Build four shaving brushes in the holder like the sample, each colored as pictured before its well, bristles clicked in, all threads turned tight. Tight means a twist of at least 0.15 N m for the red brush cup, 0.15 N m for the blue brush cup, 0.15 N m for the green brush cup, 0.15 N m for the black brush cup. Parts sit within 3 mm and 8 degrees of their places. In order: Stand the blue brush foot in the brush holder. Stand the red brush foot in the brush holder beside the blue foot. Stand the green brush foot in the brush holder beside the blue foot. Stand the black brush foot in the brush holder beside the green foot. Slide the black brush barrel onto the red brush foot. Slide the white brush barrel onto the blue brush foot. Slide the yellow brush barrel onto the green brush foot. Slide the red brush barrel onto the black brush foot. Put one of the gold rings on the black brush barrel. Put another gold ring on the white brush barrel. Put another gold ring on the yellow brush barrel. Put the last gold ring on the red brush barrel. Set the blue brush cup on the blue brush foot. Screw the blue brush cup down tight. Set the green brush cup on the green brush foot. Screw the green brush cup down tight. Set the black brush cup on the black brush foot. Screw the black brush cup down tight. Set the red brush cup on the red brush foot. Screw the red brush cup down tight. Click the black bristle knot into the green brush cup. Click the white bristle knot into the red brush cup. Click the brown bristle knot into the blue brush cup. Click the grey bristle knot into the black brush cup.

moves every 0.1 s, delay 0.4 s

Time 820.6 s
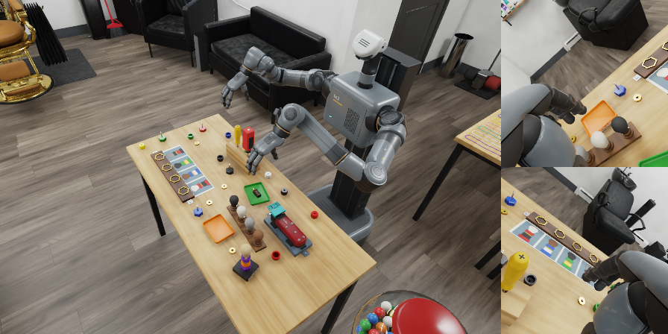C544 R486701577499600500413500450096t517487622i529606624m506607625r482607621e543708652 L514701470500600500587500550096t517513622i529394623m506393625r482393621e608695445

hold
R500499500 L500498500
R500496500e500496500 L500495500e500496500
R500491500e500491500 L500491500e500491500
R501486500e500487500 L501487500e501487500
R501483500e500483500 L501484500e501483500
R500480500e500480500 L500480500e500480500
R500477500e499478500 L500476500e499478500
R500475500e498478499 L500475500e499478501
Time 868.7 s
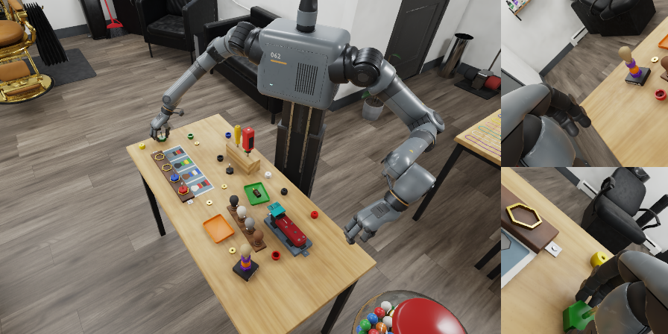C544 R386759579500600500419500441031t517523623i526571624m506571624r487540563e466648597 L584692384500600499591500541058t517491624i527416625m506416624r487460566e651655468

R503463490500482500500e503478513
R506457482500475500500t502516496r500501498e502476513
R509463469500471499500
R512474457500469499500
R514487451499469499500r500501499
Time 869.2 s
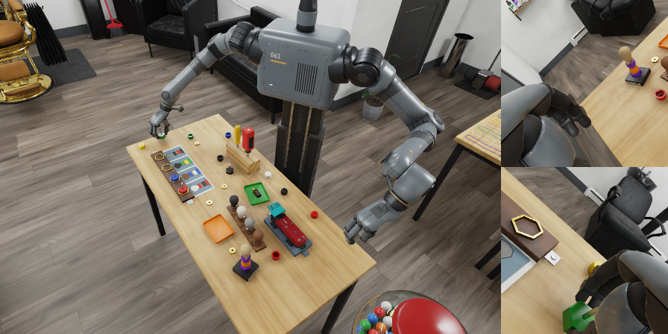C544 R386752578500600500426500433031t517523623i526570624m506570625r487541559e467645600 L584692384500600499591500541058t517491624i527416625m506416624r487460566e651655468

R515496448499469499500e484504490
R515500448500469500500e480505487
R515500448500470500500e478506484
R516502448500470499500e478509481
R516505449500470499500e476512477
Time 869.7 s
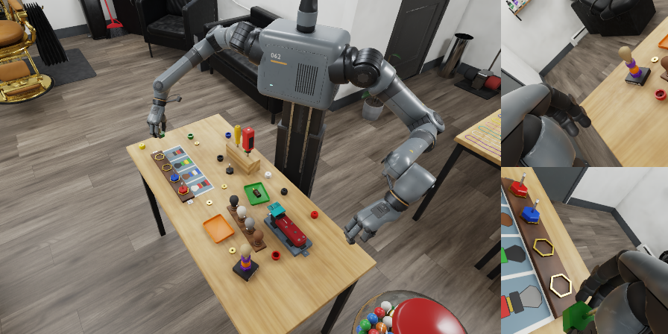C544 R392738558500600500471500404031t517523623i526570624m506570625r487542557e466637603 L584692384500600499591500541058t517491624i527416625m506416624r487460566e651655468

R514514454500471500500e476518472
R511522462500472500500e479523467
R506526476499477499500e485524468
R503525488499483500500
R502515496500491500500
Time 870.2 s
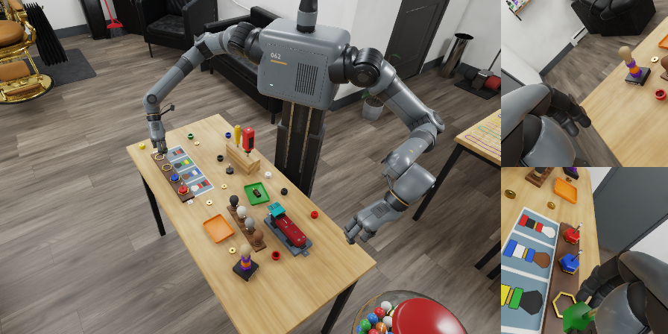C544 R400739533500600501522501403031t517523623i526570624m506570625r487542557e454641593 L584692384500600499591500541058t517491624i527416625m506416624r487460566e651655468

hold
hold
R500500501
hold
hold
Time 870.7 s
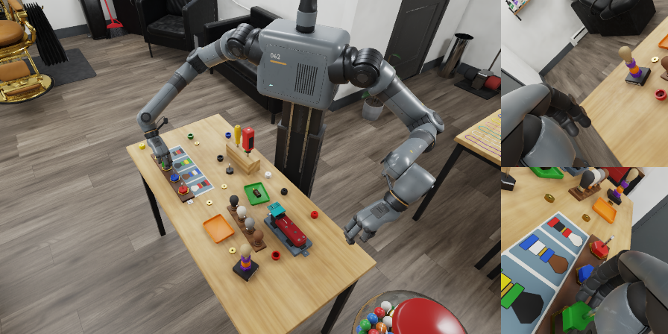C544 R403751521500600500557500418031t517523623i526570624m506570625r487542557e447652579 L584692384500600499591500541058t517491624i527416625m506416624r487460566e651655468

R500502500502500501500
R500503500504500503500
R500504500505500504500
R500504500506500504500
R500505500505500504500
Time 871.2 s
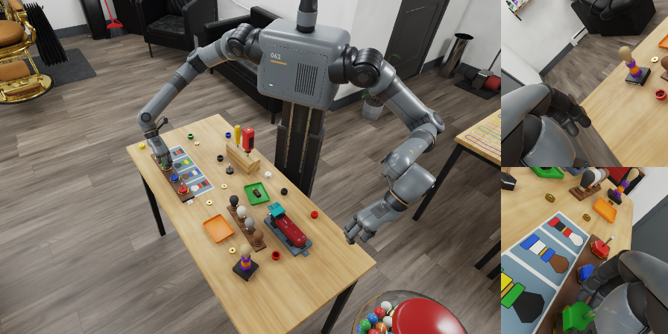C544 R403751521500600501557501418031t517523623i526570624m506570625r487542557e447652579 L584692384500600499591500541058t517491624i527416625m506416624r487460566e651655468

R500505500
R501505500
R501503499
R501501498
R500501499498500498500
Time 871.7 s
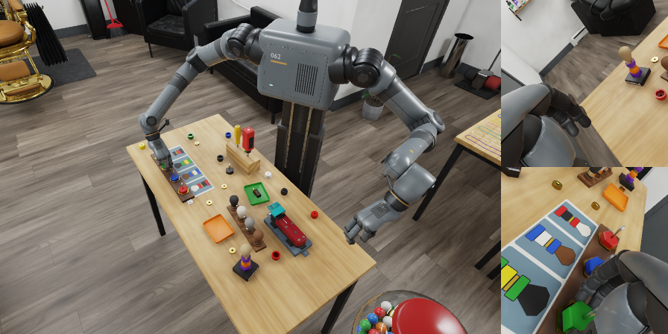C544 R403753521493599509556511418031t517523623i526570624m506570625r487542557e446651579 L584692384500600499591500541058t517491624i527416625m506416624r487460566e651655468

R500501500495500496500
R499502502493500495500
R498503502493500496500
R498504502
R499505501499500499500
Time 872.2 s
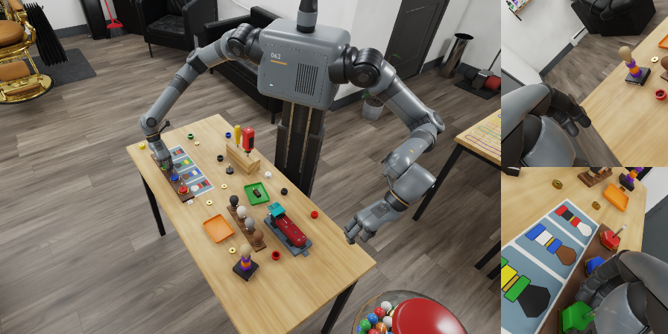C544 R403755521495600507557509418031t517523623i526570624m506570625r487542557e446652578 L584692384500600499591500541058t517491624i527416625m506416624r487460566e651655468

hold
hold
hold
hold
R499501500500500500500
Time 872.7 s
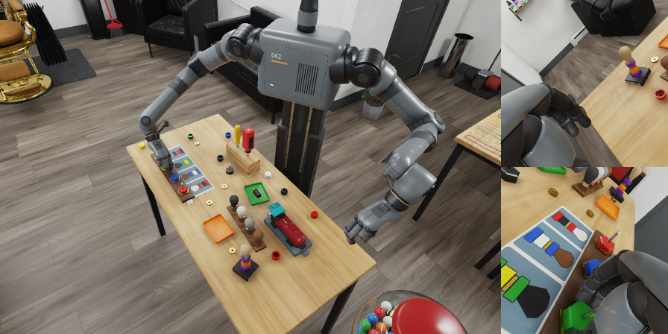C544 R403755521500600499557499418031t517523623i526570624m506570624r487542557e447655576 L585692384500600499591500541058t517491624i527416625m506416624r487460566e651655468

hold
hold
hold
R500500500500500500500
hold
hold
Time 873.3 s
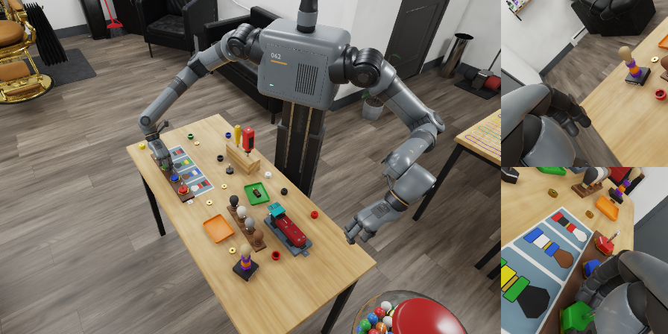C544 R403755521500600498557498418031t517522623i526570624m506570624r487542557e447655576 L584692384500600499591500541058t517491624i527416625m506416624r487460566e651655468

hold
R500500500
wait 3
Rt502515497i499493499
R499502500501500500500t501507499i500497499m500497499
R499504500502499500500t500499500i500500499m500500501
R499504501i500501500m500501500
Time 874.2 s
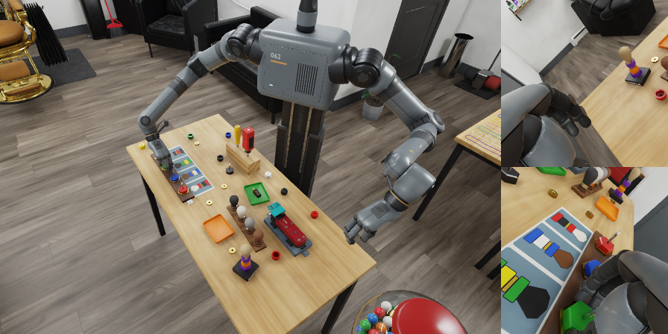C544 R403755521500600498557498418031t517522623i526570624m506570625r487542557e447655576 L584692384500600499591500541058t517491624i527416625m506416624r487460566e651655468

Rt500499500i500502501m500502501
R499504501t500499500i500503501m500503501
R499501501t500497500i500503500m500505501
R499489500t499491500i501508500m500513501r500499504
R500473499501502500500t499490500i501510500m500517501r500498506
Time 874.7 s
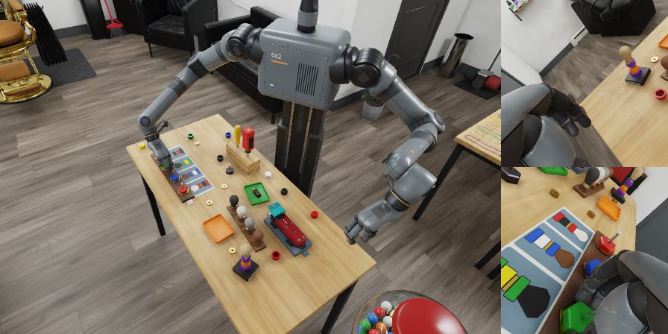C544 R403755521500600500558499419034t517520624i526571624m506570624r487542557e447656575 L585692384500600499591500541058t517491624i527416625m506416624r487460566e651655468

R500456497501504500500m500510500r500498507
R500445495500506500500t500497500m500503500r500499505
R498442492500509500500i500502500r500500504e499463523
R497442489500511499500
R496443488500512499500m500499500
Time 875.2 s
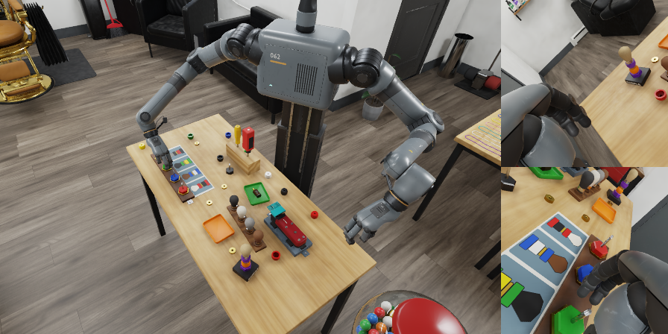C544 R403748521500600500556500417055t517511624i527581625m506584625r487541561e447652579 L584692384500600499591500541058t517491624i527416625m506416624r487460566e651655468

R495443488500512500500
R495444488500511500500e504473512
R496446488500510499500e503476509
R497456490500509499500e505489507
R497470494500507500500e507504505
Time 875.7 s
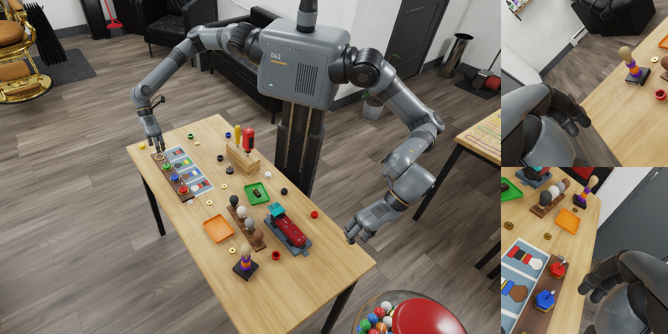C544 R401716516500600501540501408058t517510624i527584625m506585625r487540566e447633591 L584692384500600499591500541058t517491624i527416625m506416624r487460566e651655468

R497484497
hold
hold
hold
hold
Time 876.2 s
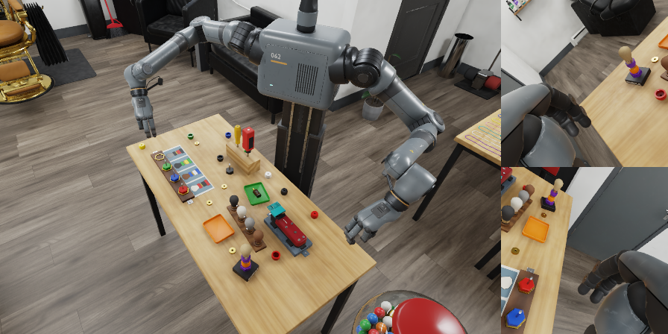C544 R400693511499600501525501403058t517510624i527584625m506584625r487540566e450625596 L584692384500600499591500541058t517491624i527416625m506416624r487460566e651655468

B494500494
B484500485
B472501473
R502498506 L501497505 B462501462
R502498507 B453502454
L501498504 B445503448
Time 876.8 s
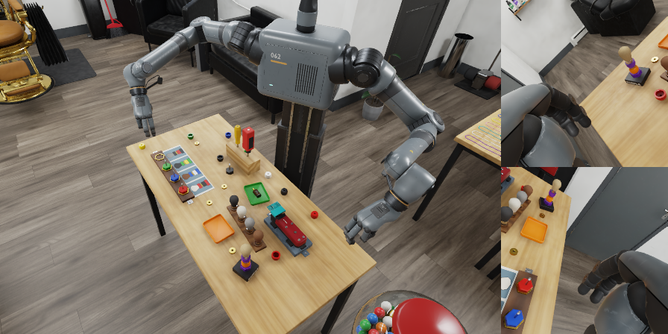C544 R399693512500600501524501403058t517510624i527584625m506584625r487540566e451625597 L584693384500600500591500540058t517491624i527416625m506416624r487460566e651655468

B440503443
R501499500 B435504441
B434504440
L501499500 B434504439
B437504442
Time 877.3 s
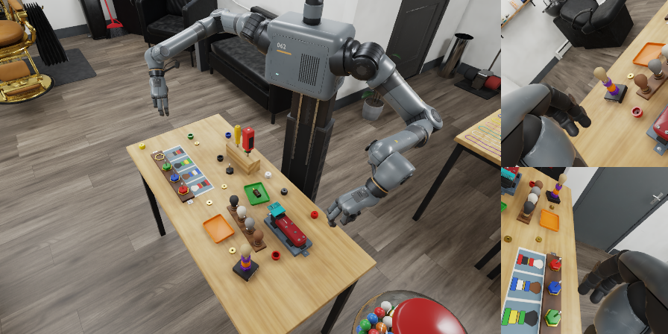C544 R409693554500600501510501401058t517510624i527584625m506584625r487540566e473625630 L573692400500600499596500527058t517491624i527416625m506416624r487460566e652655473

B442503446
B447503452
B456502460
L499502497 B465501468
R498501497 B475501479
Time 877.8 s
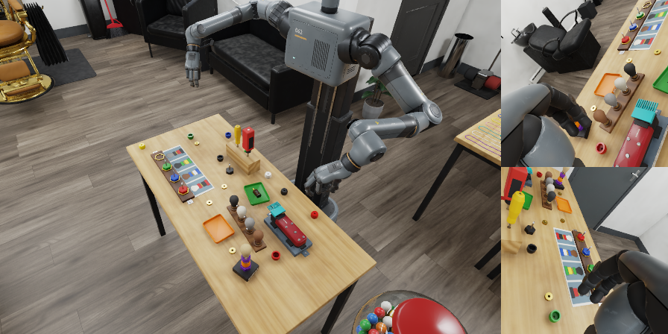C544 R438693617500600501487501401058t517510624i527584625m506584625r487540566e517625675 L561692429500600499600500504058t517491624i527416625m506416624r487460566e655655481

L499502498 B487501488
R497501497 L499502498 B498500494
B505500490
R497501497 L497502497 B510500477
R499500500 L498500499 B514500462
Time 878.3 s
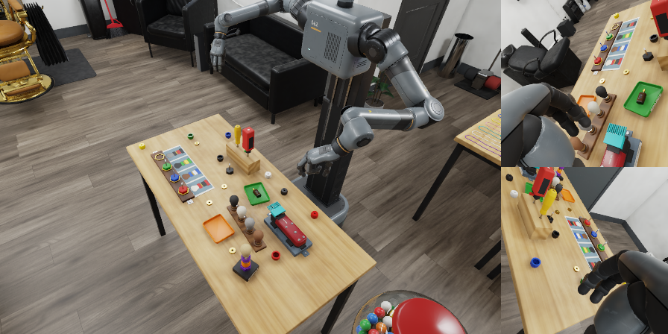C544 R463693651500600501473501404058t517510624i527584625m506584625r487540566e549626698 L559692448500600499599500489058t517491624i527416625m506416624r487460566e659655486

L498499501 B518500450
R501501503 B522499441
B525499434
L498501500 B528498427
L498501500 B530498423
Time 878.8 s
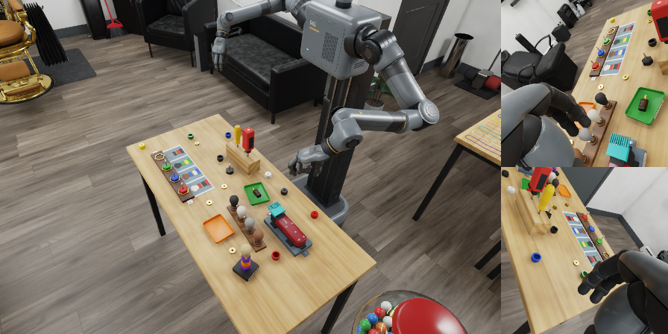C544 R464693657500600501467502405058t517510624i527584625m506584625r487540566e553625699 L548692448500600500599500484058t517491624i527416625m506416624r487460566e651655482

B531498420
R500500502 B532497419
B532497419
B531497421
B529497427
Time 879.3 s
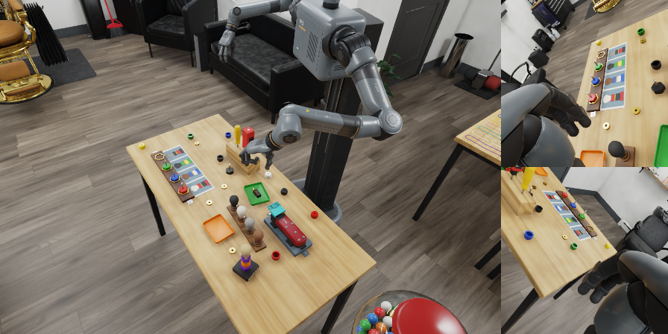C544 R472693682501600501446501416058t517510624i527584625m506584625r487540566e569626702 L503692460500600499592500461058t517491624i527416625m506416624r487460566e611655468

B528498433
B525498441
R500500499 B521498450
B517499459
L502499499 B512499471
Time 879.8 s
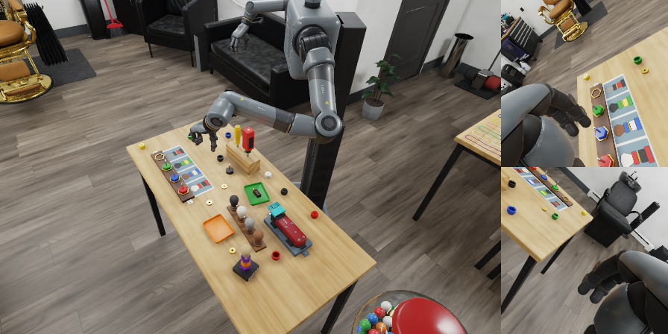C544 R490693710501600501424501436058t517510624i527584625m506584625r487540566e588626700 L455692488500600499576500436058t517491624i527416625m506416624r487460566e560655464

B507499483
R501499499 L502499498 B503499492
R500499499 L502500498
hold
hold
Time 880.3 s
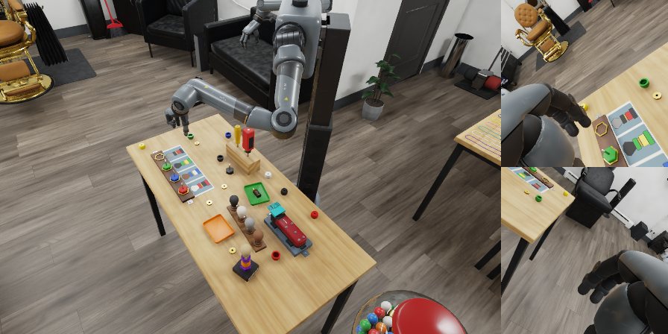C544 R503693723501600500413501450058t517510624i527584625m506584625r487540566e599626696 L430692511500600499564500423058t517491624i527416625m506416624r487460566e529655469

L500500500
hold
hold
hold
L510507501500501500500
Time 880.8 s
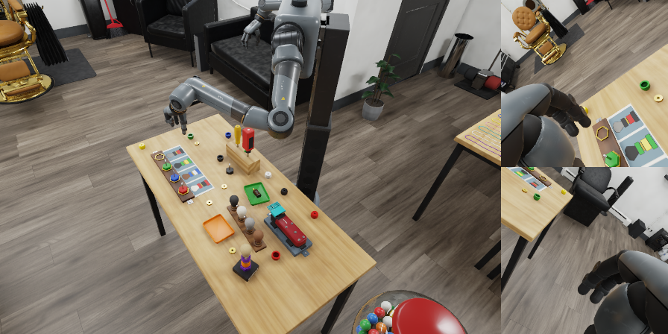C544 R505693724501600501413501451058t517510624i527584625m506584625r487540566e599626696 L429692513499600500563500422058t517491624i527416625m506416624r487460566e527655469

L522516503
L533524505501502500500
L541529507501503499500
L545532507500504500500
L546534507500504500500
